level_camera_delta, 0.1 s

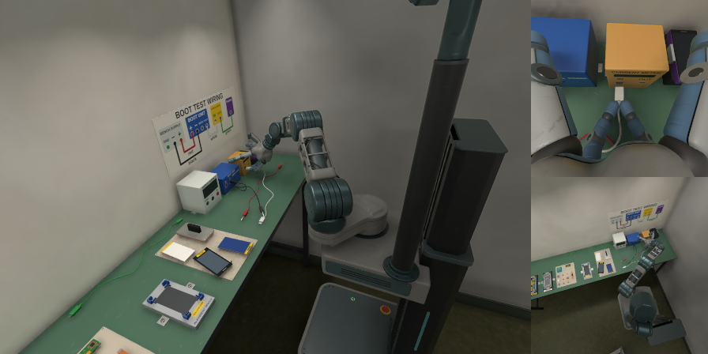R -119 579 1158, -57 77 30, 80 41 44, 120, tips 0 -126 136, 126 0 136, 0 13 158, -14 0 159. Base. Camera 635, -4 49 87, 100 9 0

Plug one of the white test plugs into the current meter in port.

R500501499500500500485t500500500i500500500m500491496r512500494 B500500500
